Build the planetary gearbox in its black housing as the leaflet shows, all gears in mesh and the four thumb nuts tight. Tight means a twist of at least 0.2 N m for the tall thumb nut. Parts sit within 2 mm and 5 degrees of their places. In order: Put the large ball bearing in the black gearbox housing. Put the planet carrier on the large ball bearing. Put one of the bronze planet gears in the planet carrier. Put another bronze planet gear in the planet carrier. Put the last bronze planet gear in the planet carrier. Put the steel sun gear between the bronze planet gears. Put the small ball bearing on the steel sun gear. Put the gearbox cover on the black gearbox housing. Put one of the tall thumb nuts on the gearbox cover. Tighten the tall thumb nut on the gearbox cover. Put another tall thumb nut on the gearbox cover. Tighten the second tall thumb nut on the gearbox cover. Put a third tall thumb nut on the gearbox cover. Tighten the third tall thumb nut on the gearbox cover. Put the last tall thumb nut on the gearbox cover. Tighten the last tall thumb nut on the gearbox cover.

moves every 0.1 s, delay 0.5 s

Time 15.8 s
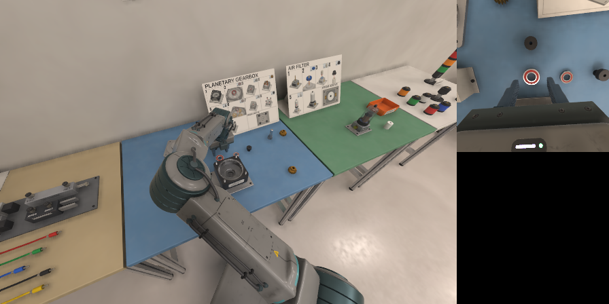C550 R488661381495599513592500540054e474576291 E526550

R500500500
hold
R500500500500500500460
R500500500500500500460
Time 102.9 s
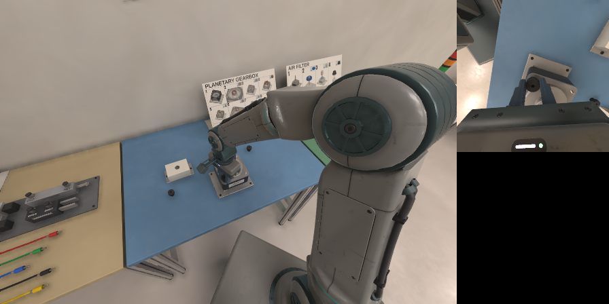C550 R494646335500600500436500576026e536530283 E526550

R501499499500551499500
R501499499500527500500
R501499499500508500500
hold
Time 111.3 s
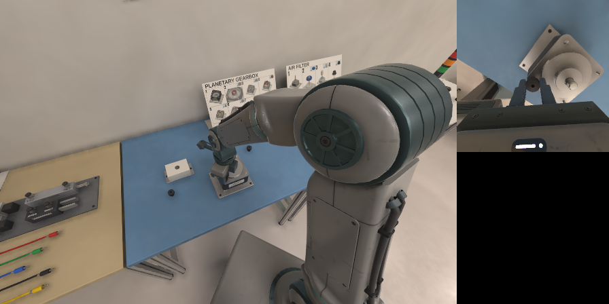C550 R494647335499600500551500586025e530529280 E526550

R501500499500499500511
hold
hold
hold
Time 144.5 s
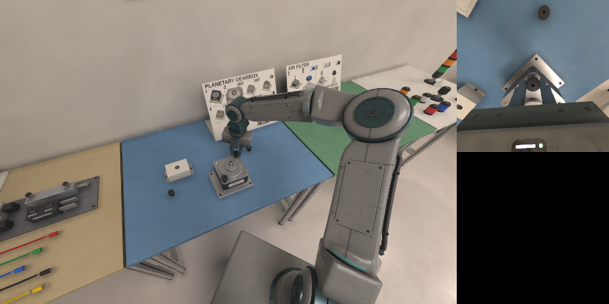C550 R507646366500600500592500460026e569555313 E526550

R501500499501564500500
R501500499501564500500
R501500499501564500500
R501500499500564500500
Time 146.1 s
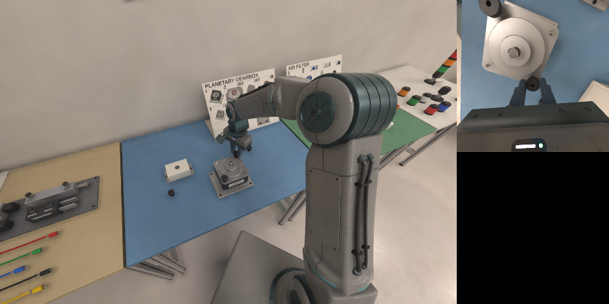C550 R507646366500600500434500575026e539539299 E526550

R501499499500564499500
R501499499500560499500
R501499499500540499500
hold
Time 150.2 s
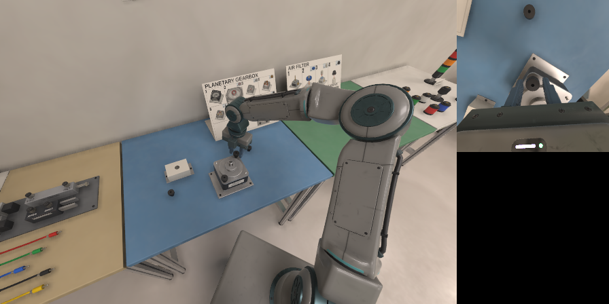C550 R507646366500600500591500458037e567553311 E526550

hold
hold
R500500500500500500463
hold
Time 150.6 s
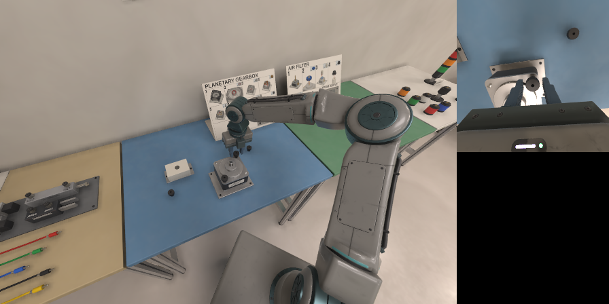C550 R507646366500600500592500540037e574560315 E526550

hold
R500500500
R500500500500504500500
R500500500500524500500e495495498
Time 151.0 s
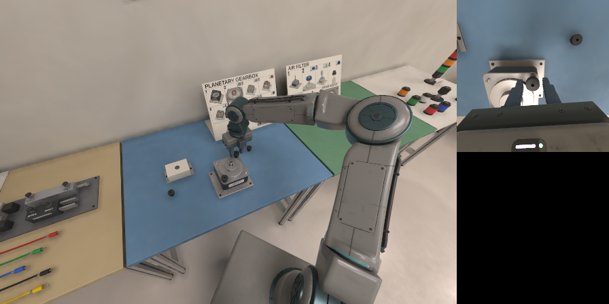C550 R507646366500600500589500546037e574560315 E526550

R500500500500547500500
R500500500500560500500
R500500500500562500500
R500500500500562500500
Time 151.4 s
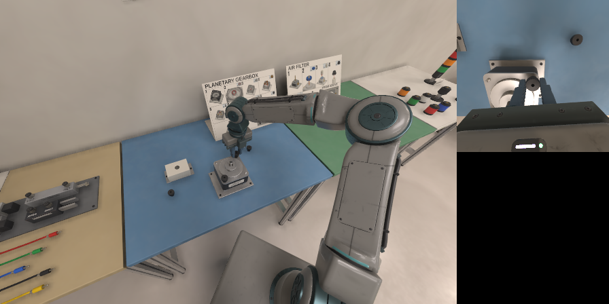C550 R507646366500600500589500545026e574560315 E526550

R500500500501562500500e483485491
R501500500501563500500
R501500500501563500500
R501500500501563500500
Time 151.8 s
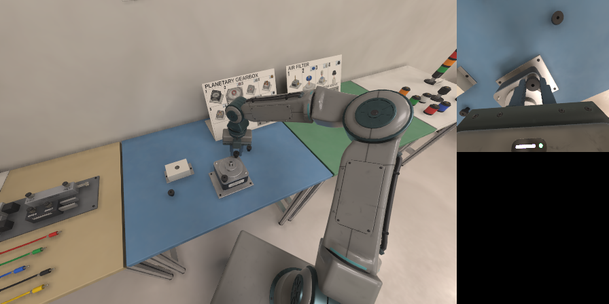C550 R507646366500600500596500474026e568554313 E526550

R501500500501562500500
R501500499501562500500
R501500499501562500500
R501500499501563500500
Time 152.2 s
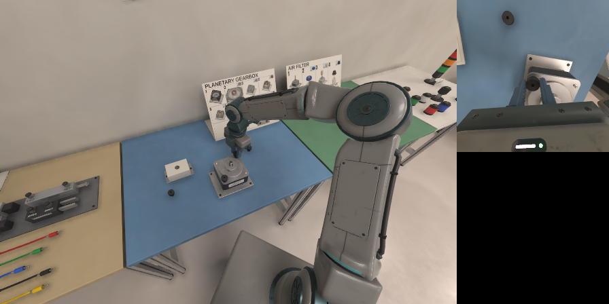C550 R507646366500600500551500414026e563550310 E526550

R501500499500562500500
R501500499500562500500
R501500499500562500500e484494494
R501500499500563500500
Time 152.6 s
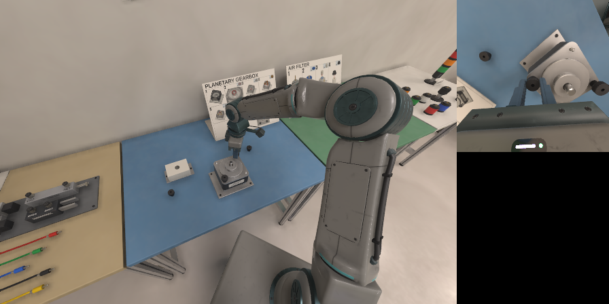C550 R507646366500600500467500405026e555545306 E526550

R501500499500563500500
R501500499500562500500
R501500499500562500500
R501500499500562500500
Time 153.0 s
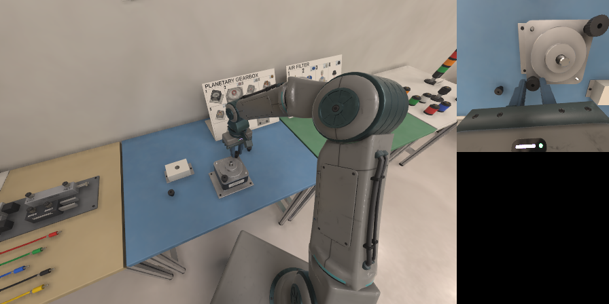C550 R507646366500600500407500464026e547541303 E526550

R501500499500563500500
R501500499500562499500
R501500499500560499500e487499495
R501500499500546500500
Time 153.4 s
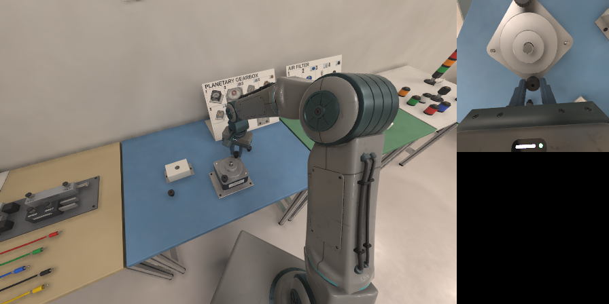C550 R507647366500600500413500549026e541540300 E526550

R500500499500530500500
R500500499500514500500
hold
hold
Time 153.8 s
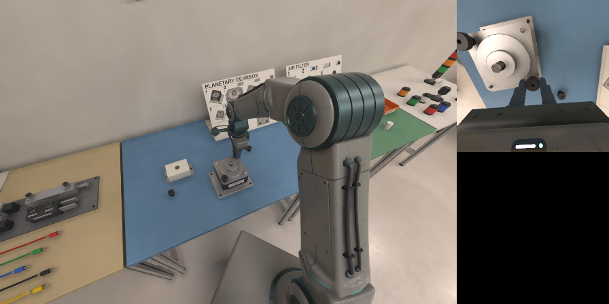C550 R507647366500600500481500598026e534539298 E526550

R500500499500513500500
R500500499500525500500
R500500499500532500500
R500500499500532500500
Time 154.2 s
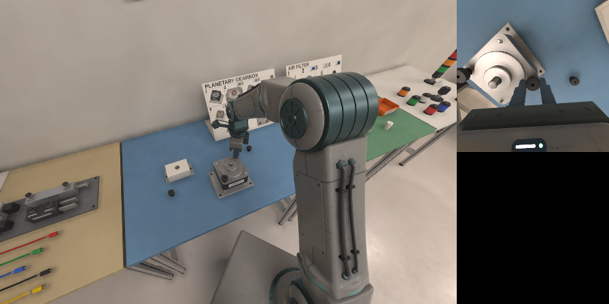C550 R507647366500600500517500599025e531538297 E526550

R500500499500533500500
R500500500500531500500
R500500500500521500500
hold
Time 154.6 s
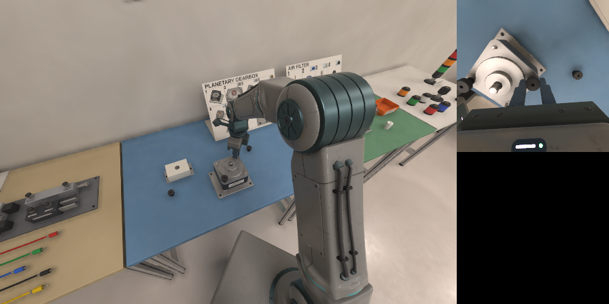C550 R507647366500600500537500593025e530538296 E526550

hold
hold
R500500500500501500510
hold
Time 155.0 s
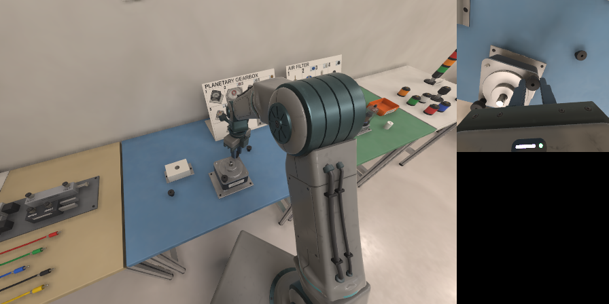C550 R507647366500600500571500570026e526538295 E526550

hold
hold
R500494500500499500500
R501484500500498500500
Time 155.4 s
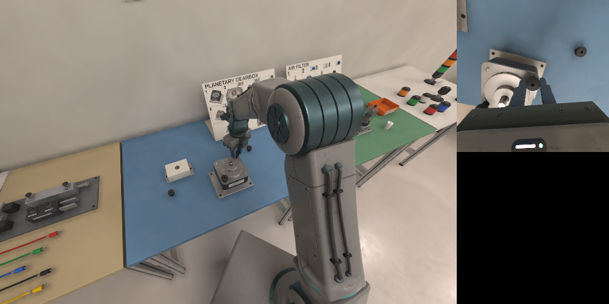C550 R507647366500600500574500567036e526539295 E526550

R503480504500488500512
R506485509500470500500
R509495515500454500500
R511500517500446500500
R512503518500443500500
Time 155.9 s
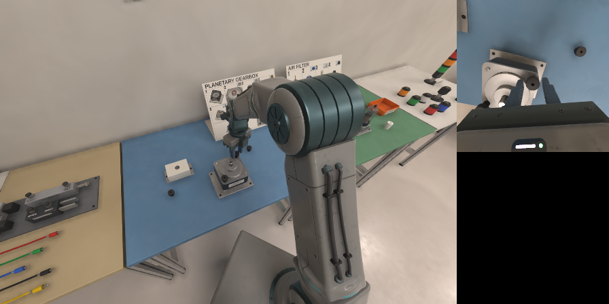C550 R507645366500600500574500567036e526538295 E526550

R512503518500441500500
R512504518500441500500
R512503518500441500500
R512503518500441500500e522513518
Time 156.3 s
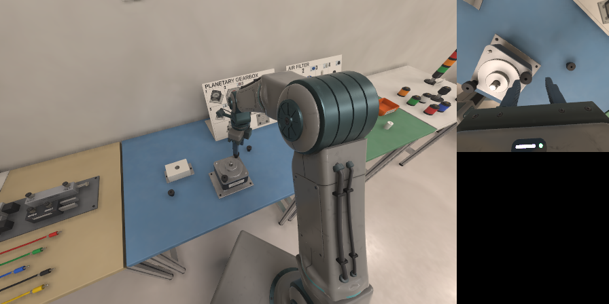C550 R509640370500600500537500593048e530538295 E526550

R511504519500441500500
R512507519500441500500
R512510518500441499500
R512515518500441499500
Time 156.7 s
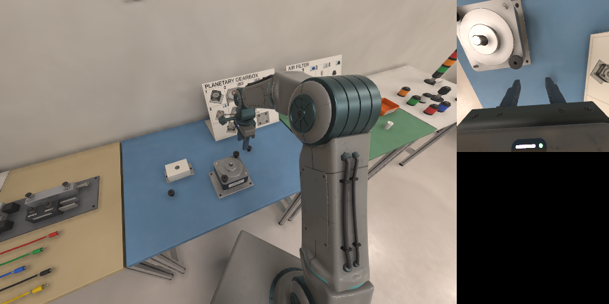C550 R514642377500600500457500590048e536541302 E526550

R511521518499441500500
R511526518499443500500
R511528517500445500500
R509525514501454500500
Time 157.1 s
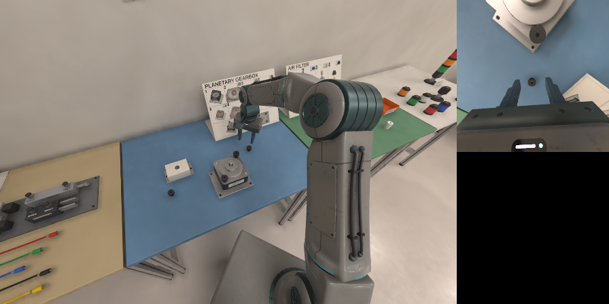C550 R519644385500600500405500530048e545547308 E526550

R506518510500467500500
R503510506500481500500
hold
hold
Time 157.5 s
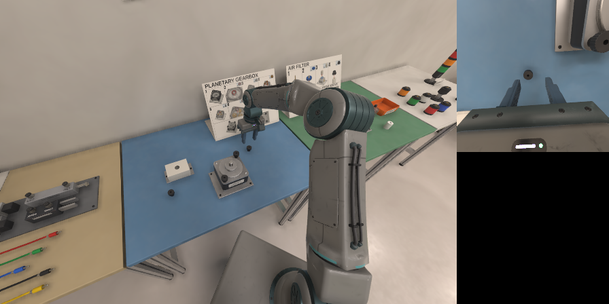C550 R524652392500600499413500451048e552556317 E526550

hold
hold
R500506499500500500492
R499512498
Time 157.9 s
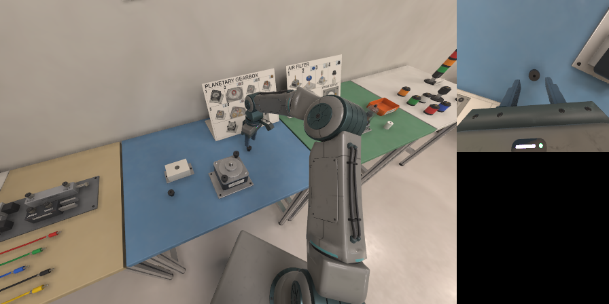C550 R526659395500600500440500420048e557563322 E526550

R498518498e502508505
R498520498
R499520498
R499517499
R500510500
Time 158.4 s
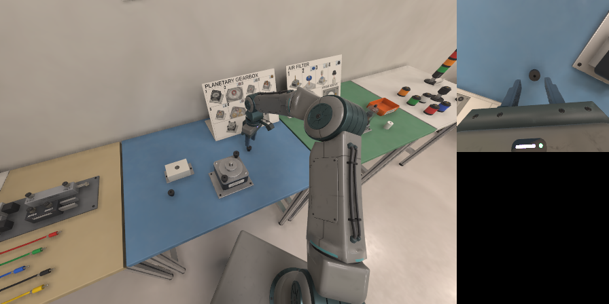C550 R526660396500600500440500420040e557563322 E526550

R500504500500500500460
hold
hold
hold
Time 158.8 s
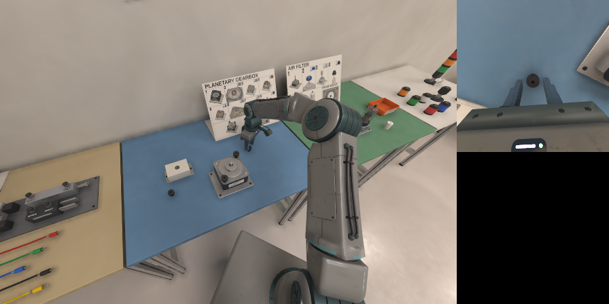C550 R525668395500600500440500420040e557568324 E526550

R500497499500499500500
R500488494500491500500
R499478488500480500500
R498472479500464500500
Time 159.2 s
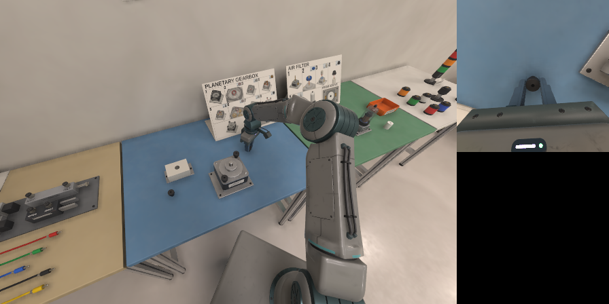C550 R525670395500600500440500420026e557568325 E526550

R496472471500450500500
R496474467500443500500
R496474466499442500500e523481479
R496474466499442500500e523484480
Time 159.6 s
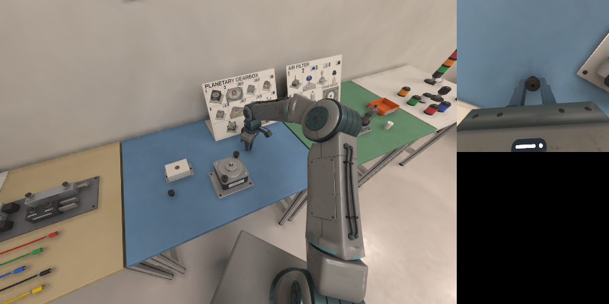C550 R525666392500600500450500413026e558565322 E526550

R496474466499442500500e522485479
R496474466499442500500e521486479
R496475466499441499500e521488480
R496478466500441499500
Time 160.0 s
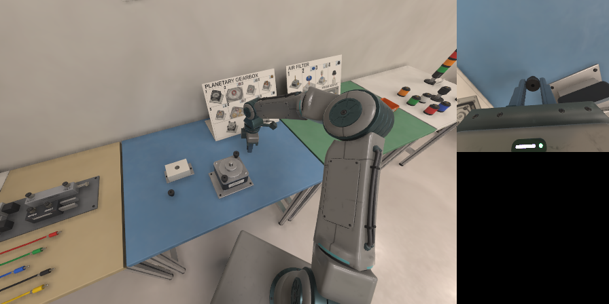C550 R523655380500600501522501402026e566556314 E526550

R496482466499442500500
R496489466499442500500
R496495466499442500500
R496500467499444500500e523510496
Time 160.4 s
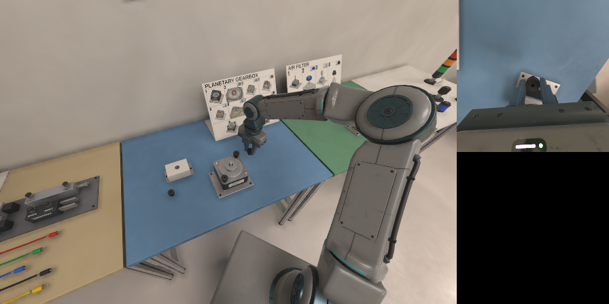C550 R522646368500600500581500441026e572551308 E526550

R496502470499449500500
R498504478499461500500
R498502486500474500500
R499501493500488500500
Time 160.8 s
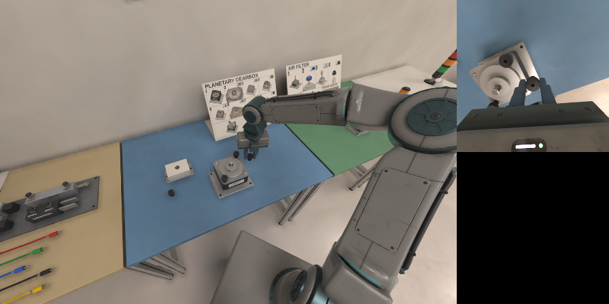C550 R520640354500600501598500519026e580548301 E526550

R499500498500496500500
hold
R500500500
hold
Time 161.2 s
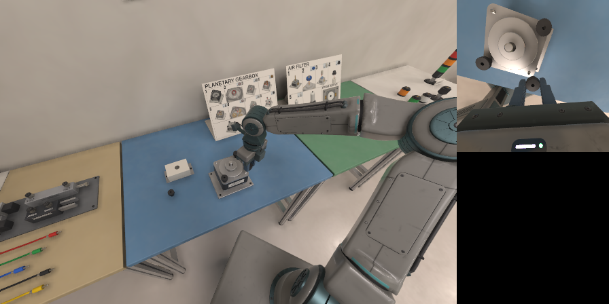C550 R519640344500600500568500574026e588551299 E526550

R498501501
R494503504
R492505505
R495506503
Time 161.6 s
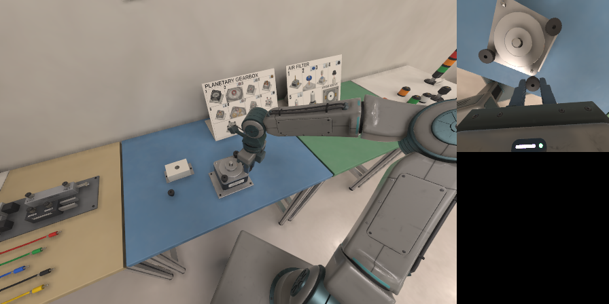C550 R518640343500600500562500578026e589552299 E526550

R499506501500500500500
R501507500
R500508500
R500508500
R500507500
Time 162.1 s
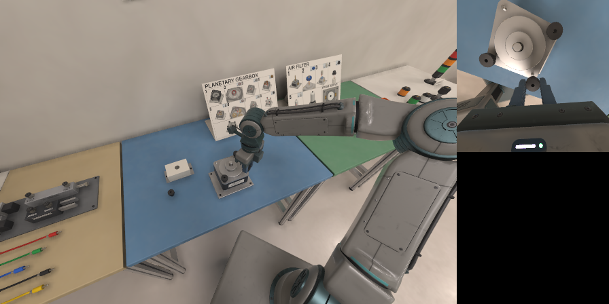C550 R516642344500600500562500578026e588553302 E526550

hold
hold
R500502500500525500500
R500502500500549500500
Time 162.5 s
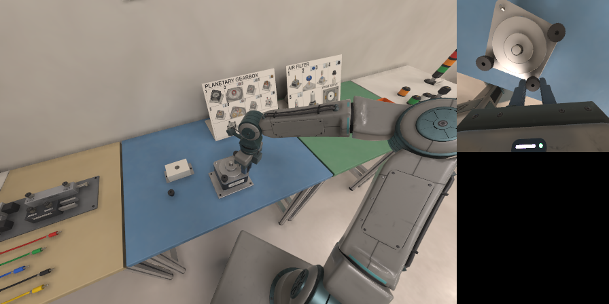C550 R516644344500600500562500578026e587554303 E526550

R500502500500563500500
R501502500500564500500
R501502500501565500500
R501502500501565500500e476480488
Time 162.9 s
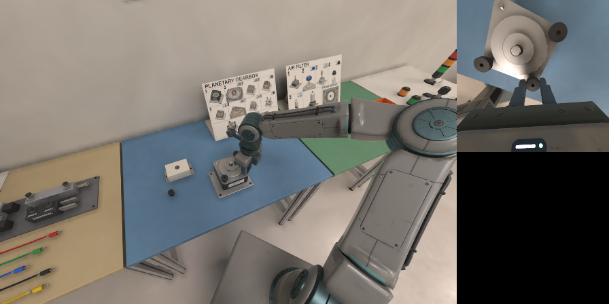C550 R516646344500600500562500578026e587555304 E526550

R501502500500565500500
R501502500500565500500
R502502500500565500500
R502502500500565500500
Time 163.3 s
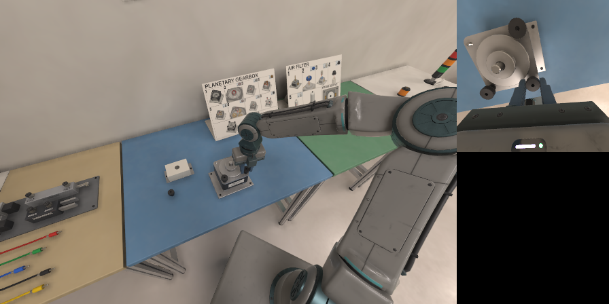C550 R516646344500600500599500514026e579546299 E526550

R502501499500565500500
R502501499500565500500
R503501499500565499500
R503501499500566499500
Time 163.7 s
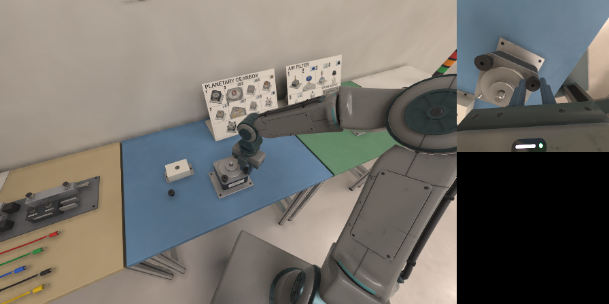C550 R516646344500600500565500424026e567537293 E526550

R503501499500566500500
R502501498500565500500
R502501498500565499500
R502501498500565499500
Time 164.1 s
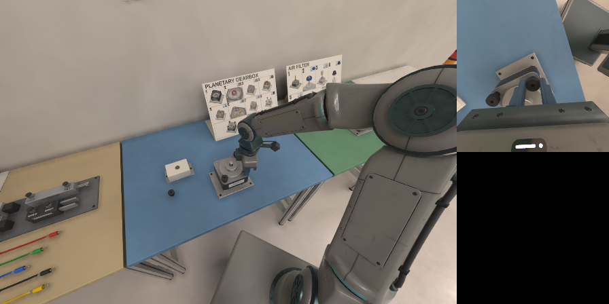C550 R516646344499600500492500400026e560534290 E526550

R502501498500565500500
R502501498500565500500
R502501498500565500500
R502501498500565500500e490499496
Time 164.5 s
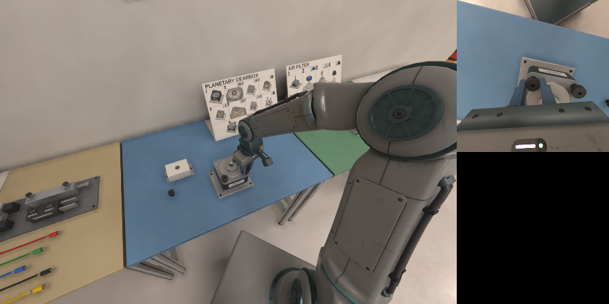C550 R516646344499600500411500454026e550530286 E526550

R501500498500565500500
R501500498500565500500
R501500498500565500500
R501500498500565500500
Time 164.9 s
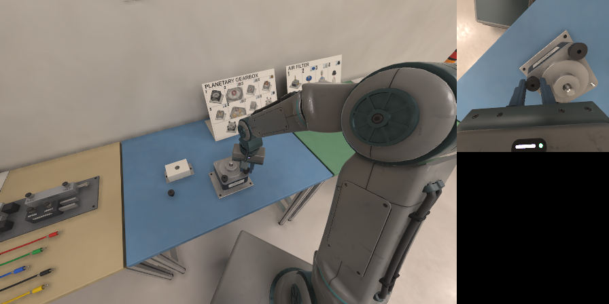C550 R516646344500600500405500530026e545530284 E526550

R501500499500565500500
R501500499501565500500
R501500499501565500500
R501500499501560500500
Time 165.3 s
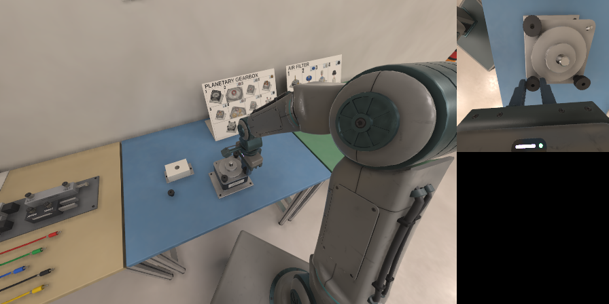C550 R516646344500600500475500597026e540529282 E526550

R501500499500540500500
hold
hold
hold
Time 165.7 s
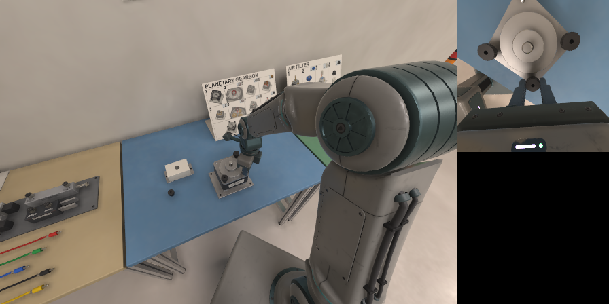C550 R516646344500600500551500586026e536529281 E526550

R501500499500500500511
hold
hold
hold
